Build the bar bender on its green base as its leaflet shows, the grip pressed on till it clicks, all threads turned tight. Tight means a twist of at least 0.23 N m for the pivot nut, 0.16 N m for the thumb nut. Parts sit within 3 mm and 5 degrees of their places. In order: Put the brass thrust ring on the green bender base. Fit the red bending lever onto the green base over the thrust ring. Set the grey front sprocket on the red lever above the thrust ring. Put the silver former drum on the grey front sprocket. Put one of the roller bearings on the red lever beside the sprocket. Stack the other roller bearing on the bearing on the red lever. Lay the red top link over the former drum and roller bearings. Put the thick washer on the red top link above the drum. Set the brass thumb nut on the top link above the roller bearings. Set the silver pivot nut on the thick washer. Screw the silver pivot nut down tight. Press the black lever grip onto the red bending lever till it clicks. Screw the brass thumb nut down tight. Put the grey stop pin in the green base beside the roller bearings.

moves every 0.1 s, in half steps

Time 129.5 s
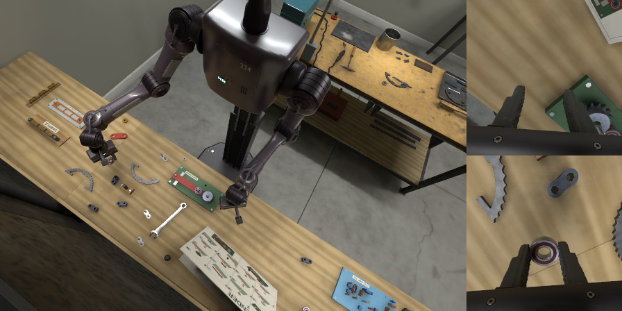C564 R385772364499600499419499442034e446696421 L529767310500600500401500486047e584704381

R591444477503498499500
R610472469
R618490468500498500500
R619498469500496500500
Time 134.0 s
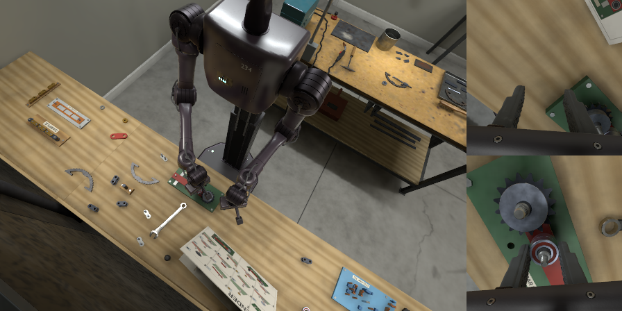C564 R491780332500600500424500435034e474704416 L530768309500600500401500486047e584704381

hold
hold
hold
hold
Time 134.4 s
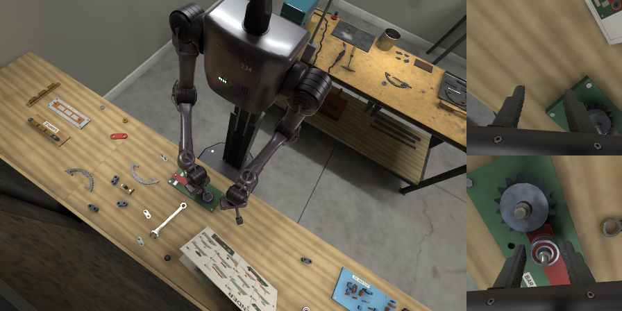C564 R491780332500600500424500435045e474704416 L530768309500600501401500486047e584705381

R499498502
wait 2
R502468501
R497434501499500502500 L496498505500504500500
R479418501496500503500 L473498514500520500500
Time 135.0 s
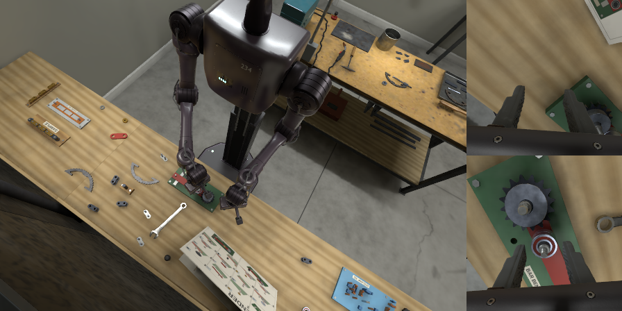C564 R491773332500600500424500435045e476704418 L529768309500600501401500487047e584705381

R456420503496502503500 L448498526500538500500
R423454503499504502500 L424498534500550500500
R399492503500506500500 L409498541500560500500
R388510502501506498500 L409500541500562500500
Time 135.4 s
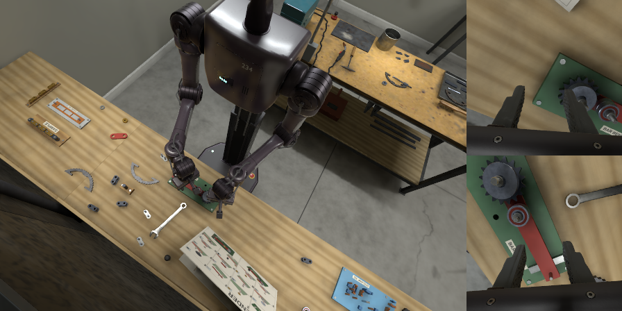C564 R476763332499600498422498437045e479705420 L514767316500600501403500524047e582705376

R388512502501506498497 L415498539499558502500
R392512504502506501500 L433498532499546502500
R400512505502506501500 L456498523500532500500
R421508502 L478498514502516501500
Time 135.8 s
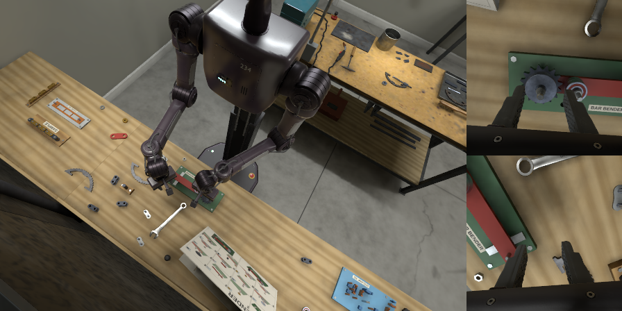C564 R451766333500600500419500441042e473704416 L499768323501600500417501556047e576706370

R446504501500504500500
R472502502
L502498501499500502500
L502498501
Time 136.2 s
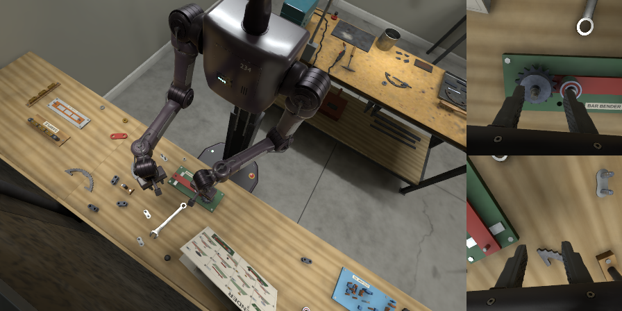C564 R444767333500600500418500442042e470703415 L498767323500600500418500558047e575706370

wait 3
L502500501
hold
R504498502
hold
hold
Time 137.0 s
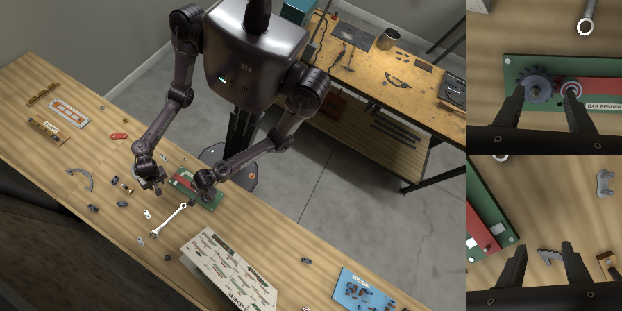C564 R444767333500600500418500442042e470703415 L498768323500600500418500558047e576706370

hold
B501499497
B503494490
R500500500 B507487478
B511481466
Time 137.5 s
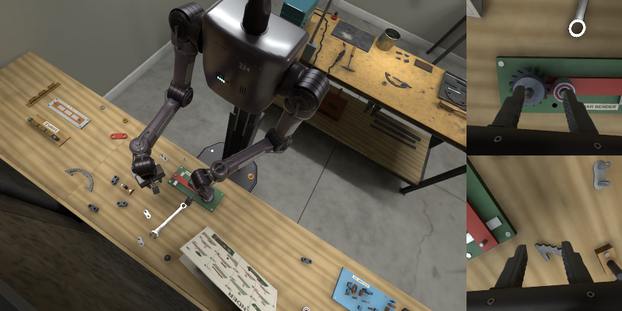C564 R440767336500600500417500445042e467703417 L494768324499600501420499560047e571706369

B514475455
B517469447
R498498504 B519464439
B520461432
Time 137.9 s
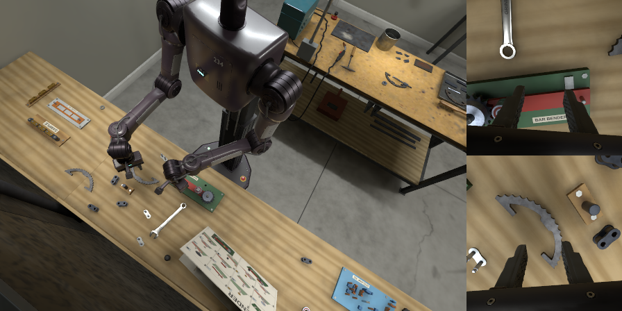C564 R412768353500600500409500459042e453703429 L464768334500600501431499572047e548706366

B521458427
L503498504 B522456424
B523456423
B522456424
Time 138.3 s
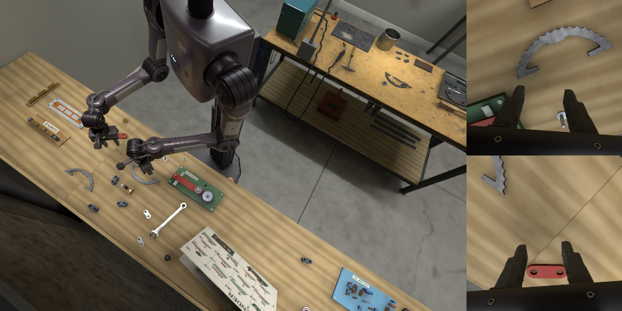C564 R381767387500600500402500481042e438703452 L426768356500600500449500586047e516706368

B522457426
B521460430
B519463435
L505498498500500500500 B517467443
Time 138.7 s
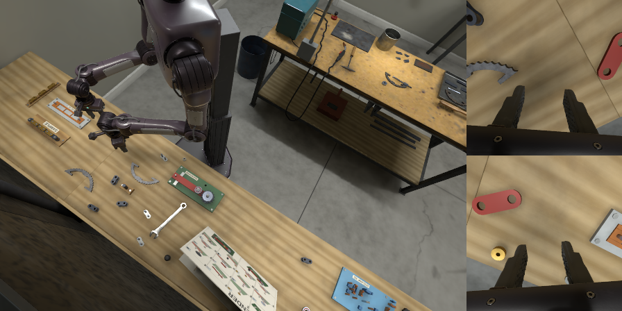C564 R358768425500600500400500503042e428703475 L396768385500600500469500595047e486706376

B515473452
B512479461
B508485472
B505491484
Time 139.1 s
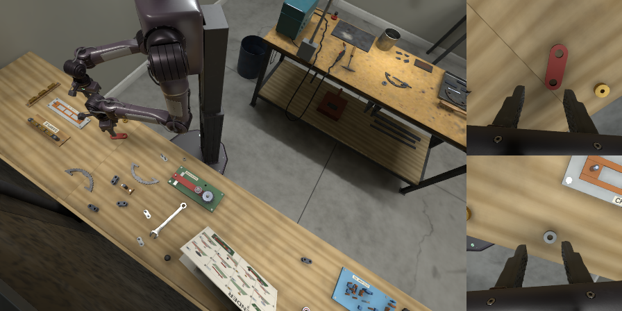C564 R349768448500600499401500515042e425703489 L382768403501600500481500598047e471706384

hold
hold
R501534503 L499534502500504500500 B500500500
R497572510 L495570511500508500500
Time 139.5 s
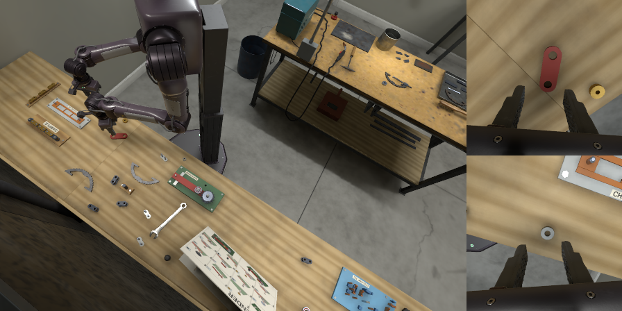C564 R349770449500600500401500516042e423703492 L381770405500600500483500599047e469706384

R496580518 L490576515500508500500
R494564517 L490560511499506502500
R500534509 L497532505499504502500
R504508500 L504508500
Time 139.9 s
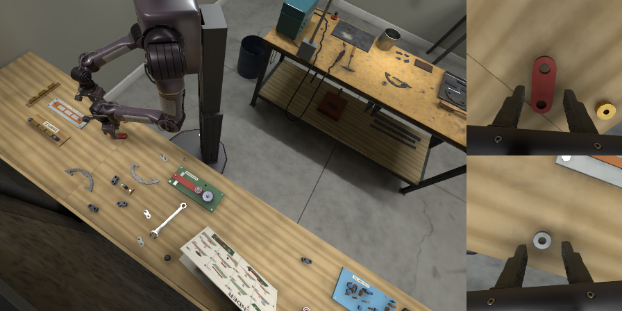C564 R347784453500600500401500516042e419701496 L379784407501600500488500599047e464705385

hold
hold
hold
hold
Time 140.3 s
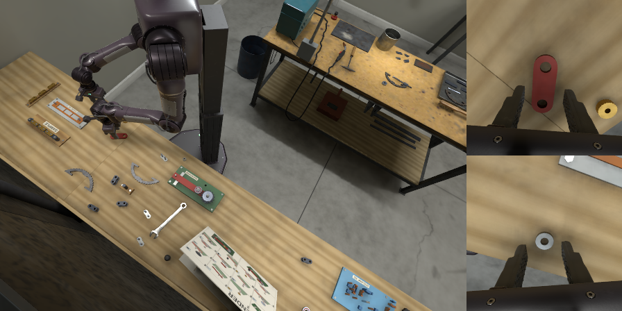C564 R348784452500600500401500516042e419701496 L380784407500600500488500599047e464705384

R500498500
R500498500
R501498498
hold
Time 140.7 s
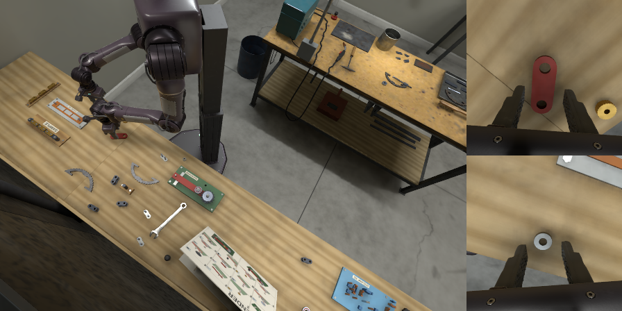C564 R348784452500600500401500516042e418701496 L379783407500600500488500599047e464705384

L503500499
hold
R503506499 L503508499
R504520500502500501500 L503522499
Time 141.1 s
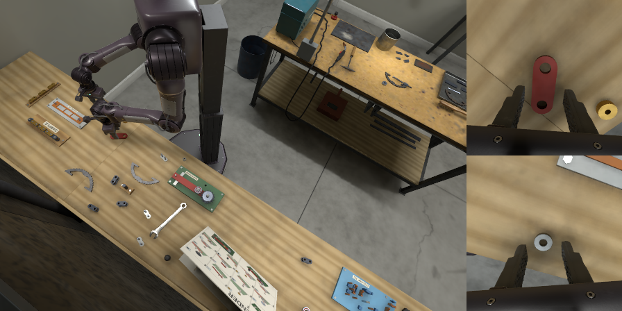C564 R348785452500600500401500516042e418701496 L379784407500600500488500599047e464705384

R504528500 L503530499502500501500
R503526499 L503528499
R502518501500500500477 L503518499500500500478
L502508501
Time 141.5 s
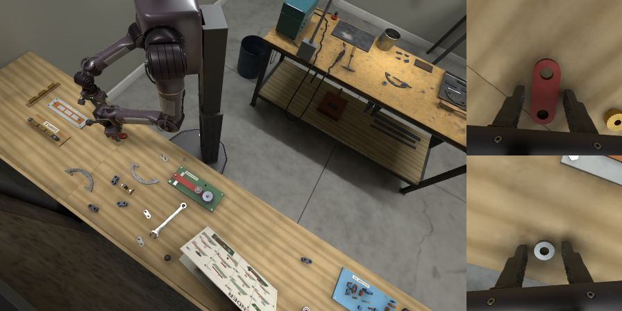C564 R348791452500600501401500516042e416700496 L380790407500600500488500599047e463705385

L502500501
R503498499
hold
hold
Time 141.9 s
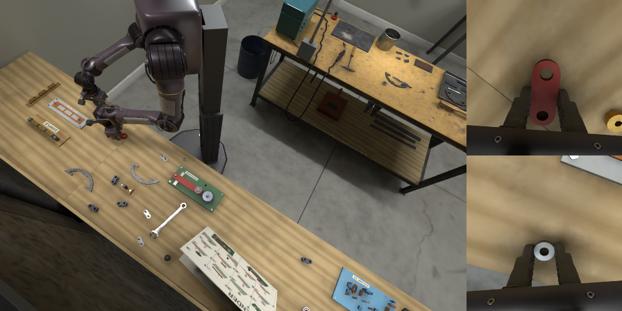C564 R348791452500600501401500516024e416700496 L380791407500600500488500599031e462705385

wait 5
R504498500
hold
R502498501
hold
R502492501 L503494499
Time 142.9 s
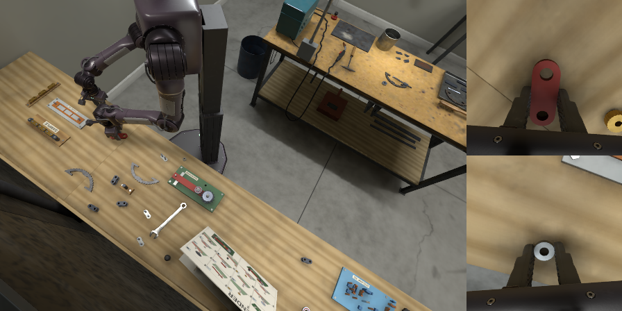C564 R348791452500600501401500516024e416701496 L380790407500600500488500599031e462705385

R503464499 L503466499
R503434499498500499500 L502432501499502502500
R503408499 L510408503499516502500
R504400500500500500500 L522402506500532500500
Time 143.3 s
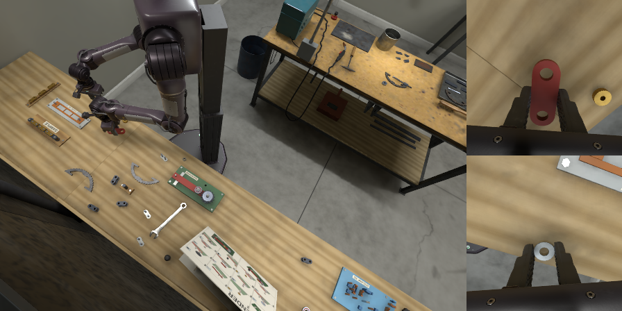C564 R348775452500600499401500516024e421702495 L381775407499600500497500600031e467706384

R504416502 L530422508500550500500
R502442501 L537452511500564500500
R501470498 L539474512500570500500
L539484512500570500500
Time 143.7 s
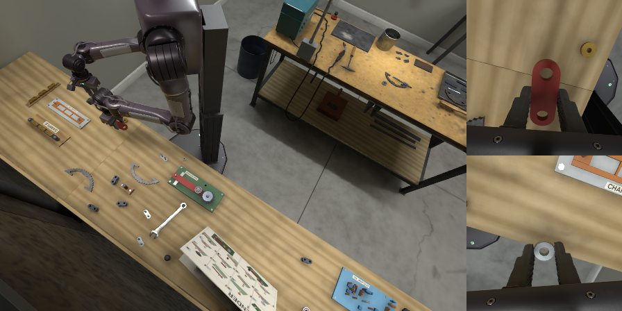C564 R348764452500600500401500516024e425703489 L389765410499600500544500590031e474706383

R502498501 L540490515498570499500
L541496515498570499500
L540498513500570500500
L540498513500570500500
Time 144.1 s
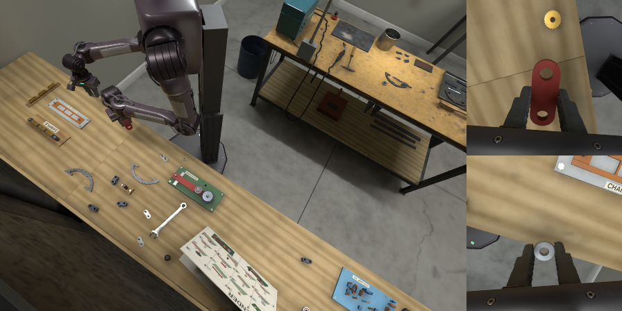C564 R348764452500600500401500516024e425703489 L397764413499600500584501555031e479705382

L538498514500566500500
L534500512501558498500
L520498505501534498500
L508498502500512500500
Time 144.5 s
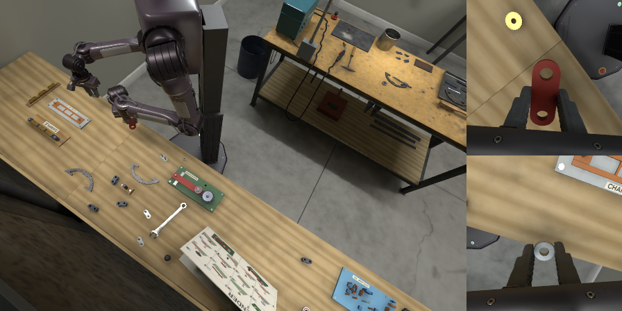C564 R348764452500600500401500516024e425703489 L403764415500600500597500523031e483704381

hold
hold
hold
B499504506
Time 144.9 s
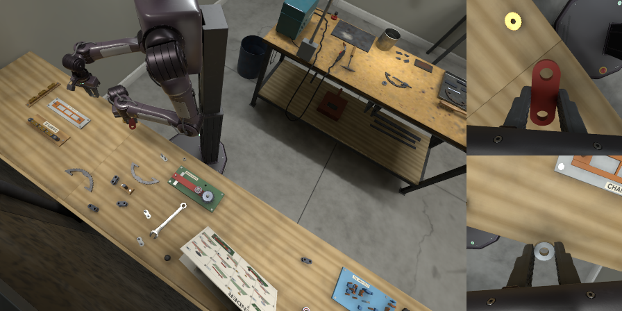C564 R348765452500600500401500516024e425703489 L403765414500600500597500523031e483704381

B497510516
B495518528
B493525539
B491531549
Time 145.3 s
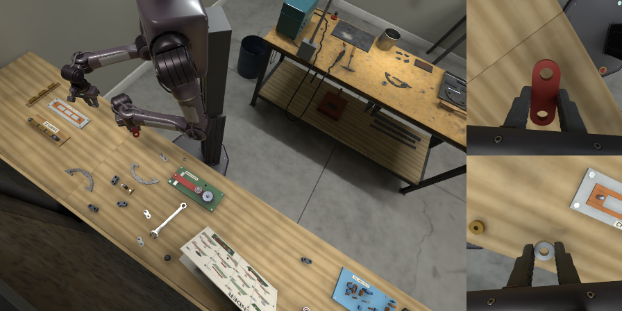C564 R352765432500600500400500506024e425703479 L410765400500600500595500532031e491704375

B488536557
B487540564
B485544570
B484546574
